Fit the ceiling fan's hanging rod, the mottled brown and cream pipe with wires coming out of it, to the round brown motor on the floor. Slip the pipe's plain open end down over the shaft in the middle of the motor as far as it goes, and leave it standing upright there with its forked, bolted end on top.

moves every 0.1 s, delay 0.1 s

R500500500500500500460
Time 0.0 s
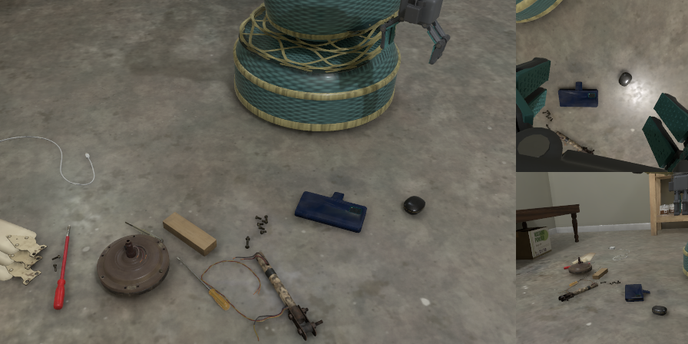C541 R593652533500600500580500440112e474582541

R497501496500500500460
R492503491500500500460
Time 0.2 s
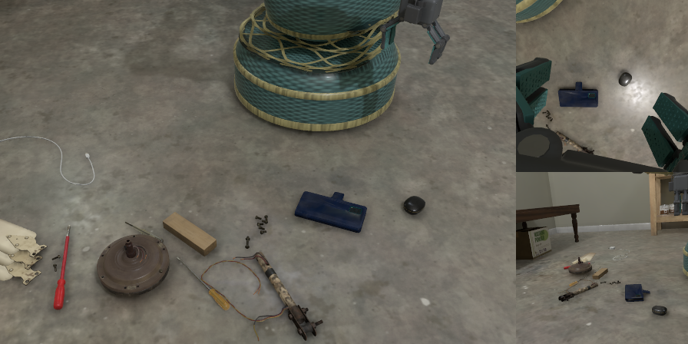C541 R593652532500600500580500440104e474582541

R485506484500502500460
R480508477500503500479
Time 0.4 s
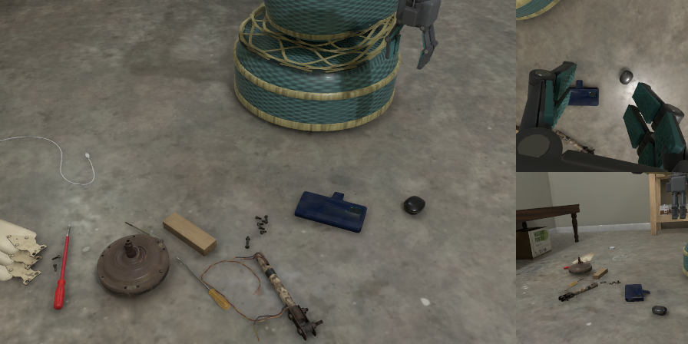C541 R591653530500600500580500440065e472583542

R474511470500507500500
R469513465499511500500
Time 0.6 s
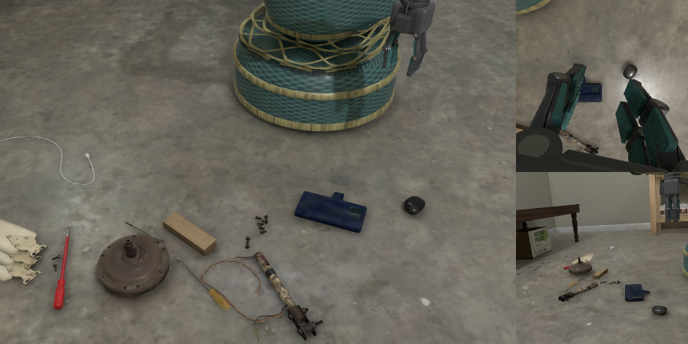C541 R586655524500600500578500437049e469584542

R467515464499514500500
R468516464500517500500
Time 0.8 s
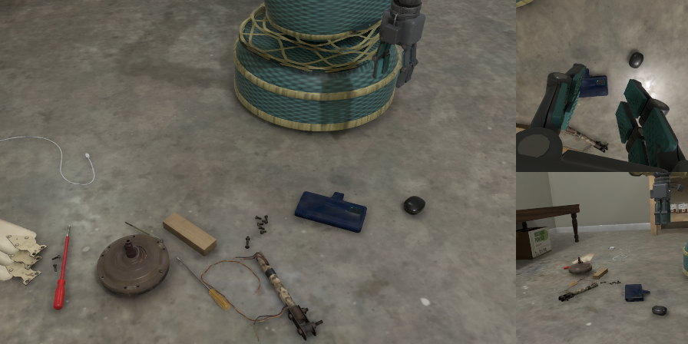C541 R579658516500600500572500430049e464585543

R469517465500519500500
R471516466499519500500e483511504
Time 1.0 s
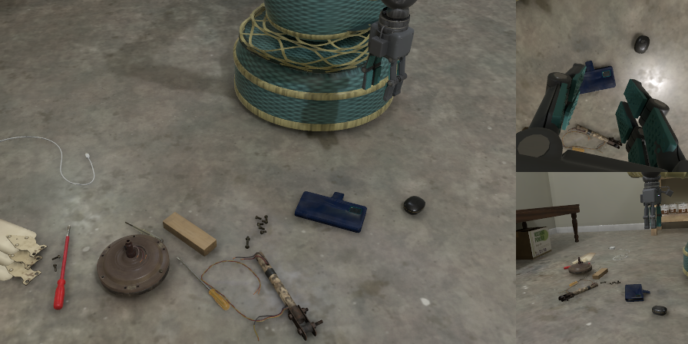C541 R571662508500600501561500421049e459587544

R471517467499518500500
R471518468499518500500
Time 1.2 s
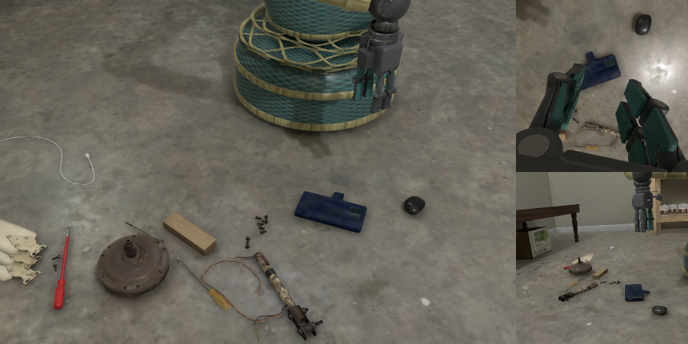C541 R565665501500600500549500413049e455589545

R471518468499518499500
R472519469499518499500
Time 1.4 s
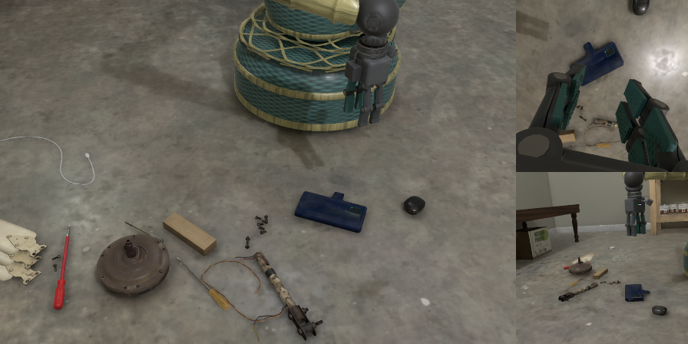C541 R558670494500600500537500407049e453591546

R473519469499519500500
R473519469500519500500
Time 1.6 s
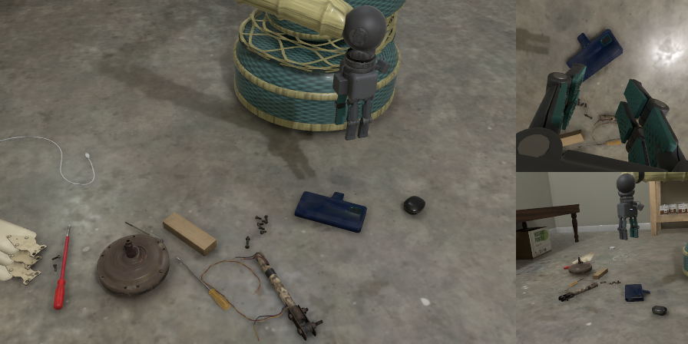C541 R552674487501600499523499403049e450594547

R473520470500518500500
R475520472499518500500
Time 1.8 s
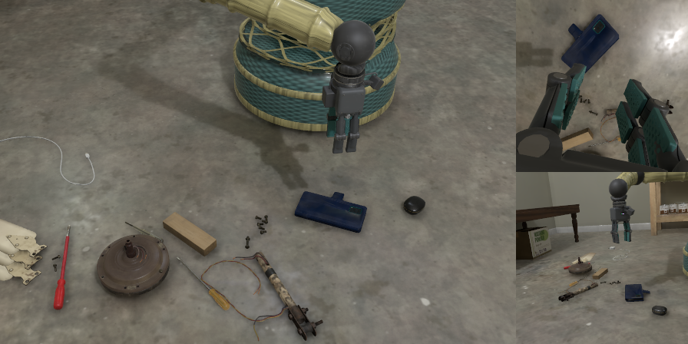C541 R546679480501600500509500400049e449597547

R476520472499519500500
R476521473499518500500
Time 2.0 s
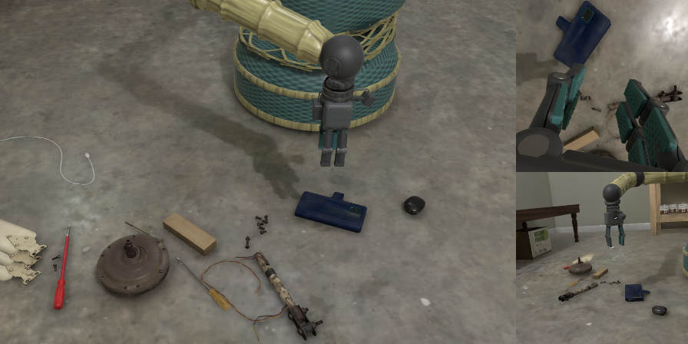C541 R541683474501600499495499400049e448599547

R477521474499518500500
R478521475499518500500
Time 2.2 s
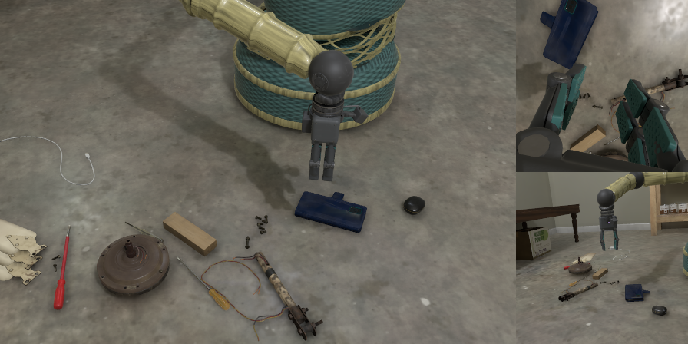C541 R535688468501600499481499402049e448602547

R479522476499519499500
R480522477499519499500
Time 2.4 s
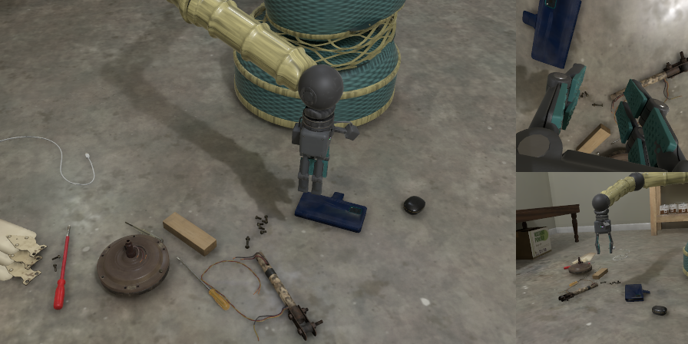C541 R530693463501600499467499406049e448605547

R481521478500518500500
R482521479500518500500e506519499
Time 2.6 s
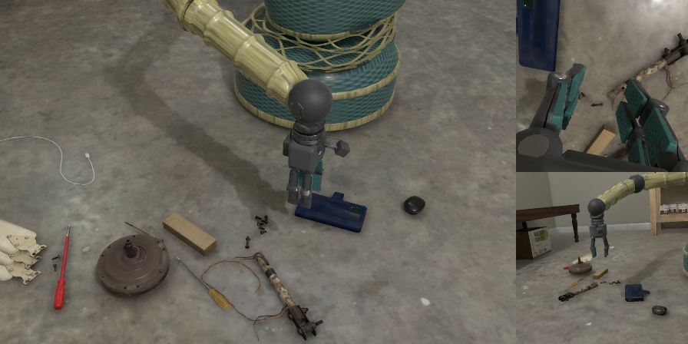C541 R526697457501600499453500411049e449609547

R483521480499518500500
R484522482499518500500
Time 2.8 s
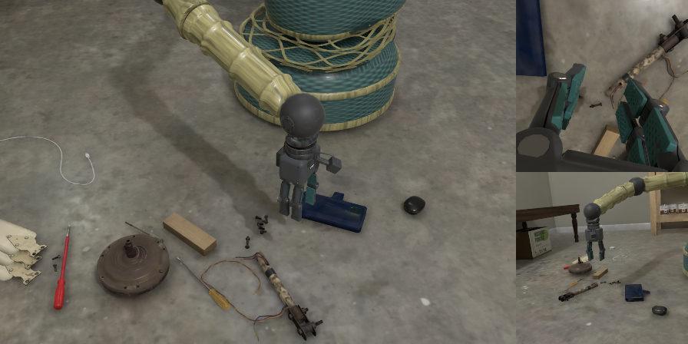C541 R522702453501600499442500419049e451613546

R486521483499519500500
R487521485499519499500
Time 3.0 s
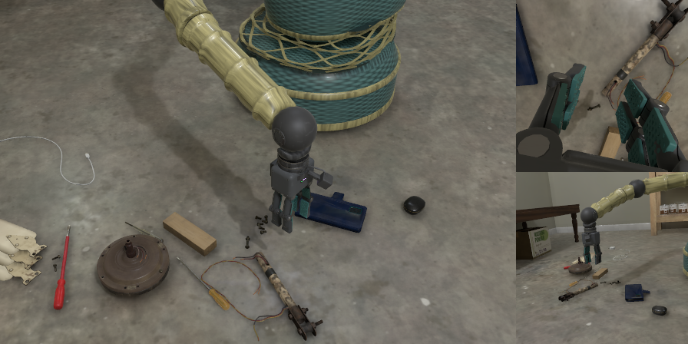C541 R518707449501600498431500428049e452617546

R487523485499518499500
R487526485499518500500
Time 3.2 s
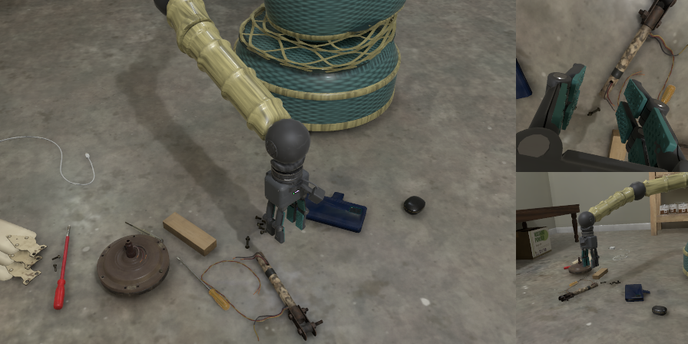C541 R515712446502600498421500439049e454620546

R489530486500515500500
R491531488500509500500
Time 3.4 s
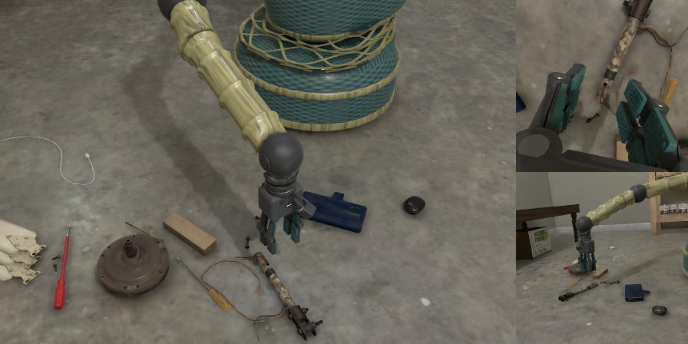C541 R513718442502600498414500450049e457624546

R494528492499504500500
R498520496
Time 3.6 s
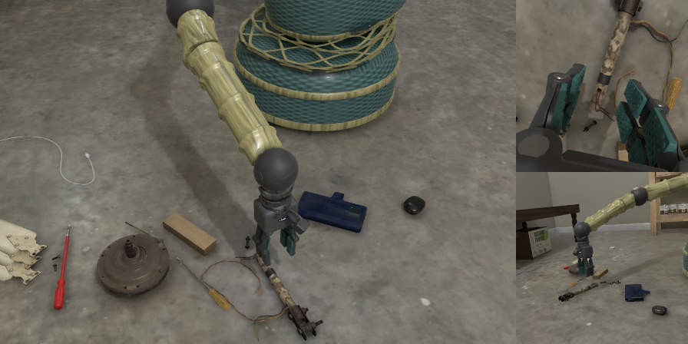C541 R511725440502600498411501455049e461629545

R499511499
R500505500
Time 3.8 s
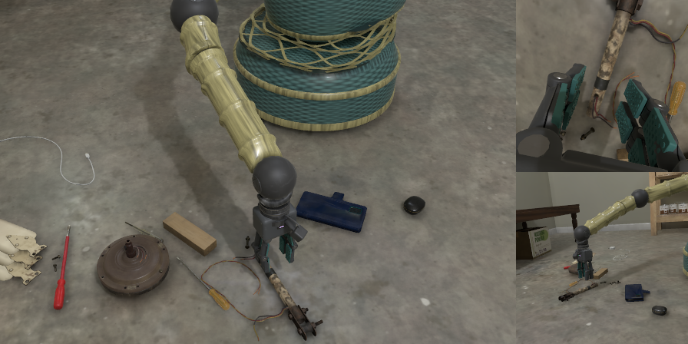C541 R510729439502600497411500455049e464632545

R500501500
hold
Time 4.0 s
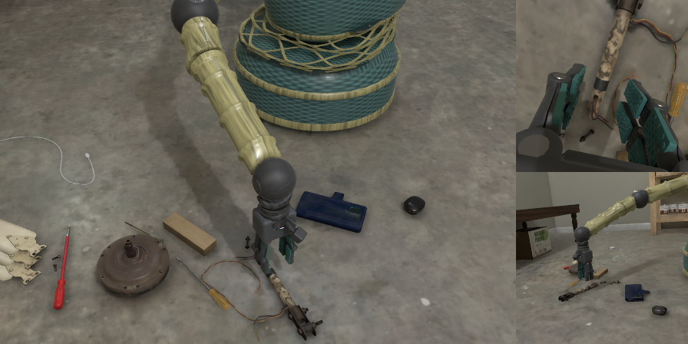C541 R510730439502600497411500455049e464633545

hold
hold
R500507498
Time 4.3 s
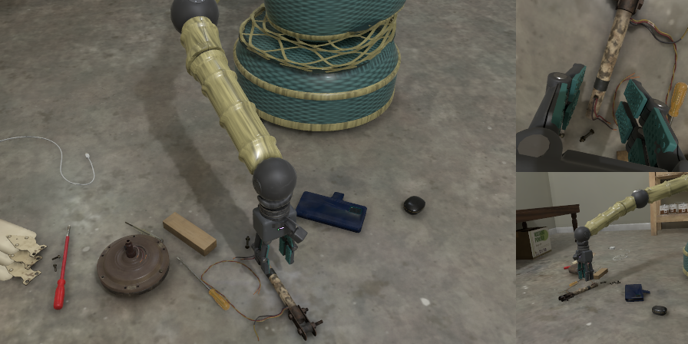C541 R510729439502600497411500455049e464633545

R500514497
R501521498500501500500
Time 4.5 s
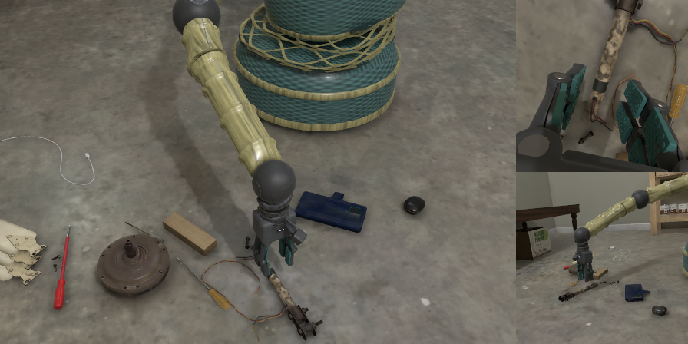C541 R510732439502600497411500455049e465634545

R501524498
R501525499
